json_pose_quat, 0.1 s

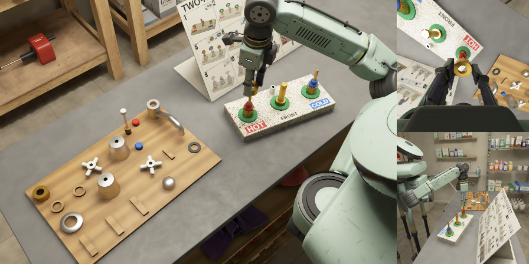R 564 -203 160, 0 0 -100, -24 97 0, 37. Base. Camera 172 435 943, 40 -44 -80, -75 -66 -1
{"arm": {"position": [0.564, -0.203, 0.160], "rotation": [0.000, -0.121, 0.993, 0.000], "gripper": 0.037}, "base": [0.000, 0.000, 0.000]}

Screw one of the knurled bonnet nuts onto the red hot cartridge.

{"arm": {"position": [0.564, -0.203, 0.157], "rotation": [0.000, -0.120, 0.993, 0.000], "gripper": 0.029}}
